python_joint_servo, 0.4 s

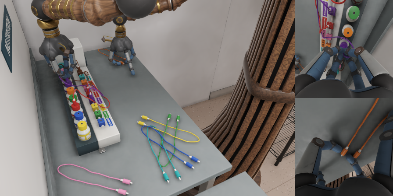R joints 16 22 -44 59 16 -76 159, 650 -134 861, 0 0 -100, -74 -68 0, 26, tips 0 -23 162, 144 0 159, 0 23 163, -144 0 159. L joints 32 49 -71 57 48 -83 -59, 772 263 1019, -4 -1 -100, -16 99 -1, 0, tips 0 9 178, 12 0 179, -1 -9 178, -8 1 178. Torso joints 708. Base. Camera 219 988 1562, 19 -75 -63, -97 -24 1
right.servo_j([0.279, 0.393, -0.765, 1.030, 0.276, -1.329, 2.777])
right.gripper.move(0.026)
right.move_thumb(0.000, -0.023, 0.162)
right.move_index(0.144, 0.000, 0.159)
right.move_middle(0.000, 0.023, 0.163)
right.move_ring(-0.144, 0.000, 0.159)
left.servo_j([0.552, 0.847, -1.243, 0.990, 0.830, -1.440, -1.037])
left.gripper.move(0.000)
left.move_thumb(0.000, 0.009, 0.178)
left.move_index(0.012, 0.000, 0.179)
left.move_middle(-0.001, -0.009, 0.178)
left.move_ring(-0.008, 0.001, 0.178)
torso.move(0.708)
base.move(0.000, 0.000, 0.000)

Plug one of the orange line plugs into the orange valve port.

right.servo_j([0.277, 0.398, -0.763, 1.020, 0.279, -1.323, 2.773])
right.gripper.move(0.016)
right.move_thumb(0.000, -0.019, 0.162)
right.move_index(0.146, 0.000, 0.157)
right.move_middle(0.000, 0.018, 0.163)
right.move_ring(-0.147, 0.000, 0.157)
left.servo_j([0.549, 0.846, -1.243, 0.982, 0.830, -1.435, -1.039])
left.move_thumb(0.000, -0.008, 0.166)
left.move_index(-0.017, 0.000, 0.159)
left.move_middle(0.000, 0.019, 0.159)
left.move_ring(0.020, 0.000, 0.158)
